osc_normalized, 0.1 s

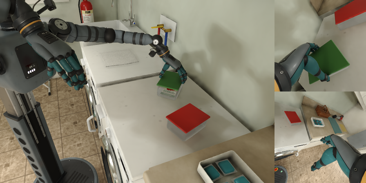R 347 -92 355, 0 0 -100, 100 0 0, 96, tips 15 -12 123, 21 106 124, 4 106 125, -13 107 122, -28 104 102. L 532 460 81, 1 1 -100, -100 4 -1, 96, tips 15 17 121, 21 -111 121, 4 -112 122, -12 -111 120, -28 -103 102. Camera 724 -445 646, -33 74 -58, 91 41 1

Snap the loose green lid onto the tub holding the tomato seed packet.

[0.000, 0.000, 0.000, 0.000, 0.000, 0.000, -1.00, 0.000, 0.000, 0.000, 0.000, 0.000, 0.000, 0.000, 0.000, 0.000, 0.000, 0.000, 0.000, 0.000, 0.000, 0.000, 0.000, -0.001, -0.025, 0.000, 0.000, 0.000, -1.00, 0.000, 0.000, 0.000, 0.000, 0.000, 0.000, 0.006, 0.004, -0.002, 0.000, 0.000, 0.000, 0.000, 0.000, 0.000]
